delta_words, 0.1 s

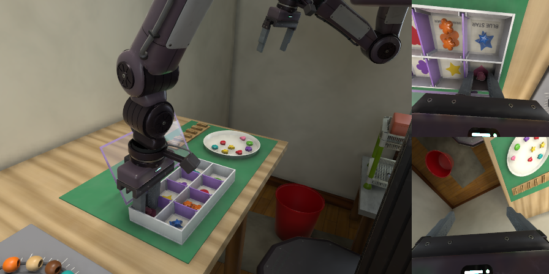R 227 103 949, -18 97 19, -79 -2 -61, 110. L -109 368 439, -9 99 5, -49 0 -87, 29. Camera 1169, 1 42 91, 100 -3 0

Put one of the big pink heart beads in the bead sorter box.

R right 0 L right 1 tipaway 0 open 1
